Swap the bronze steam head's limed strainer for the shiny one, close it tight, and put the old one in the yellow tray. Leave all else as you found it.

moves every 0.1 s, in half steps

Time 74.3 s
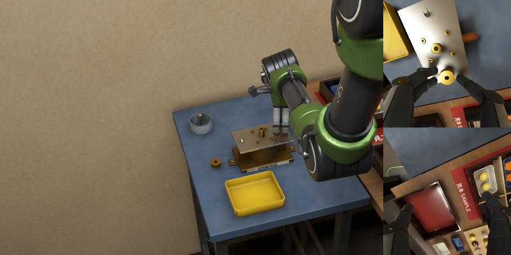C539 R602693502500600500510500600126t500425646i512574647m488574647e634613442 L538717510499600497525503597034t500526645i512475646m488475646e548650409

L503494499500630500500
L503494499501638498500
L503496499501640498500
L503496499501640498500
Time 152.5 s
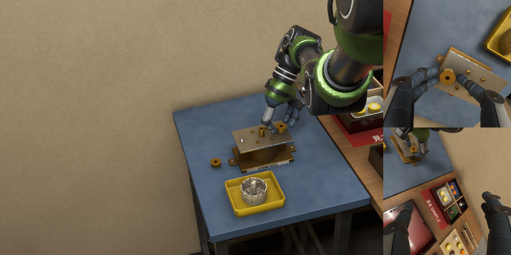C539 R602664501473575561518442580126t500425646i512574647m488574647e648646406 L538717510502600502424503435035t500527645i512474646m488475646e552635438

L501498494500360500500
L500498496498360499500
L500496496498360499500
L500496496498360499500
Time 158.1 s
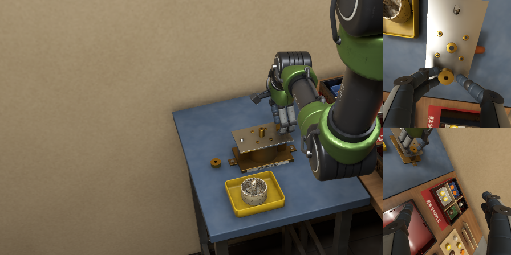C539 R602664501473575561518442580126t500425646i512574647m488574647e648646406 L538718511501600498474502597030t500526645i512478646m488479646e550650409

L502498497500438500500t500500501i500497501m500496501
L502496497500402500500t500501501
L501496498500378500500
L501494498500366500500t500501500
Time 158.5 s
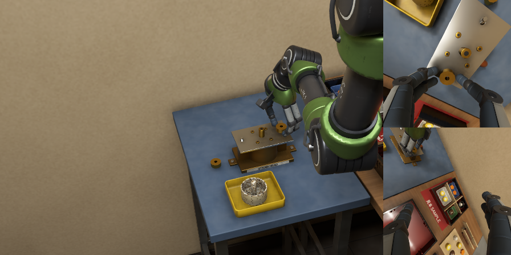C539 R602664501473575561518442580126t500425646i512574647m488574647e648646406 L538718510502600498432503573034t500526646i512475647m488475647e551649412

L500494500502360501500
L500494500501360503500
L501496498499360502500
L502496497499360502500
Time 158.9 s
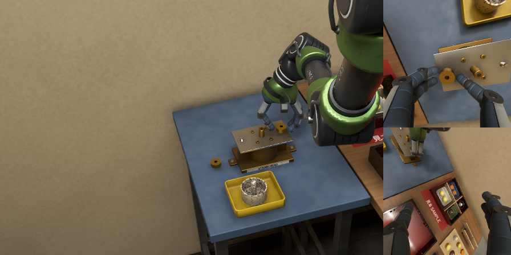C539 R602664501473575561518442580126t500425646i512574647m488574647e648646406 L538717510503600500400503498034t500527646i512475647m488475647e553643425

L502496497500360500500
L500498496500360500500
L500498496498360499500
L500500496498360499500
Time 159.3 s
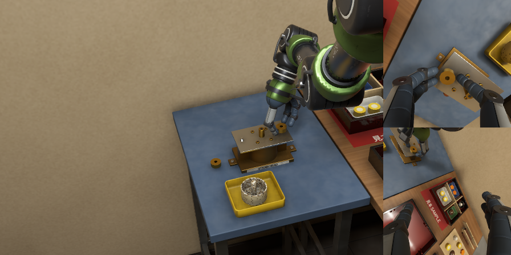C539 R602664501473575561518442580126t500425646i512574647m488574647e648646406 L539718510502600503436503423035t500527646i512475647m488475647e551633440

L500498496498360499500
L500498496498360499500
L500496496500360500500
L502496497500360500500
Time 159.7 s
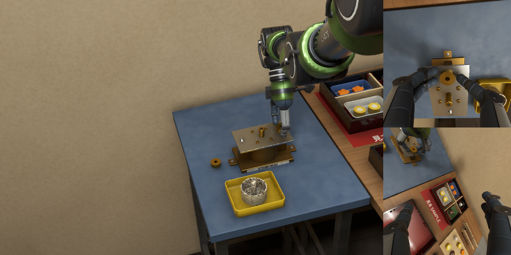C539 R602664501473575561518442580126t500425646i512574647m488574647e648646406 L538718510499600503516503401035t500527646i512475647m488475647e545626447

L503496495500360500500
L502494497501360498500
L502494497501360498500
L502494497501360498500
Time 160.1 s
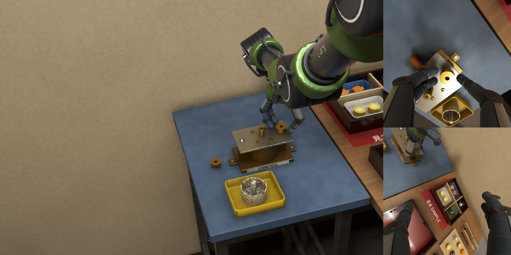C539 R602664501473575561518442580126t500425646i512574647m488574647e648646406 L538717510497600501585503447035t500527646i512475647m488475647e541634438

L502496497501360498500
L502496497501360498500
L504496498501360498500
L504498498503360499500t500495500i500505500m500505500
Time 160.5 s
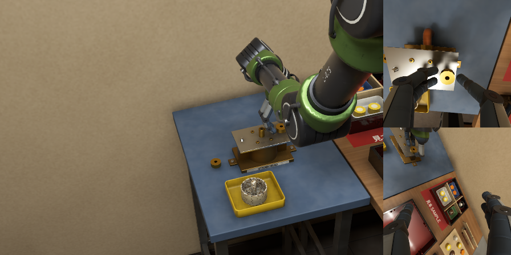C539 R602664501473575561518442580126t500425646i512574647m488574647e648646406 L538717510497600499595503530035t500527646i512475647m488475647e542644423

L504500498503362499500
L502500497502364501500t500495500i500505500m500506500
L501500498502368501500t500495500i500505500m500506500
L503502499502378501500t500499500i500505500m500506500
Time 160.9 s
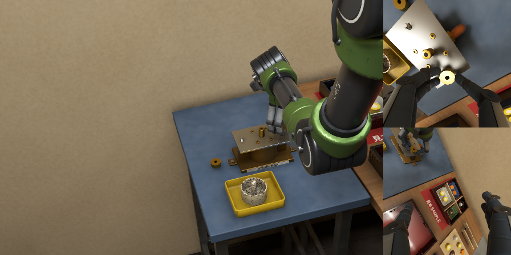C539 R602664501473575561518442580126t500425646i512574647m488574647e648646406 L538717510499600497542504591025t500522646i512480647m488481647e547649411

L502500501503414499500i500505500m500506500
L503500499503460499500i500505500m500501500
L501498498502522501500t500494498i500503499m500506498
L504500498500574500500t500488496i500507497m500510496
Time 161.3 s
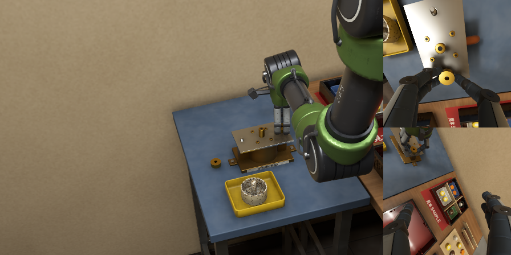C539 R602664501473575561518442580126t500425646i512574647m488574647e648646406 L538718510500600498511502599022t500521646i512483647m488482648e548650409

L504500498500610500500t500483494i500511495m500514495
L503498499500628500500t500484494
L504498498500636500500
L504498498501640498500
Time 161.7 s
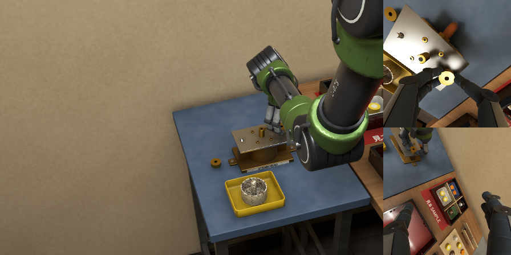C539 R602664501473575561518442580126t500425646i512574647m488574647e648646406 L538718510497600498573504568019t500519645i512484646m488483647e545647415

L502498497501640498500
L502498497499638497500
L502498497498638499500
L502498497498638499500
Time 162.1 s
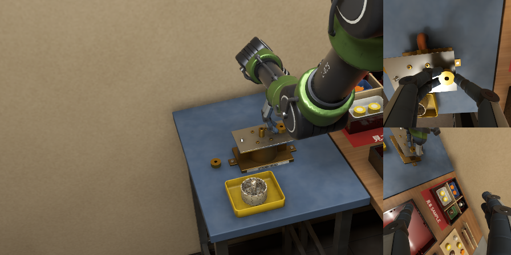C539 R602664501473575561518442580126t500425646i512574647m488574647e648646406 L539718510497600500599503490019t500519645i512484646m488483647e541640430

L502498497500640500500
L502498497500640500500
L502498497500638500500
L501498498499638502500
